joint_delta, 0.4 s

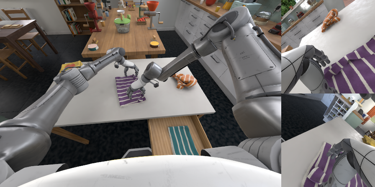R joints 96 39 -130 99 1 17 72, 535 -16 848, 0 0 -100, -16 99 0, 80, tips 11 3 134, 25 99 136, 6 99 135, -12 100 131. L joints 68 22 -57 54 93 -61 -48, 766 20 847, -1 -1 -100, -16 99 -1, 73, tips 11 -6 134, 25 -95 135, 7 -96 135, -11 -96 132. Torso joints 724. Base. Camera 131 -7 1414, 60 -5 -80, -9 -100 0

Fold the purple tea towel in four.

R487496502492498501491501t500500500i500500500m500500500r500500500 L496493497491493507493501t500500500i500500500m500500500r500500500 B500500500
